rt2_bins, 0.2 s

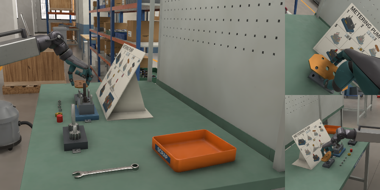R 593 552 88, 0 0 -100, 96 27 0, 52, tips 15 13 123, 24 80 123, 6 80 123, -8 29 65, -17 31 57. Base. Camera 848 -760 388, 3 96 -26, 100 -2 3

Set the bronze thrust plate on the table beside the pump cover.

0 128 128 125 128 128 128 153 128 128 128 128 128 128 128 128 128 128 128 128 128 128 128 128 128 128
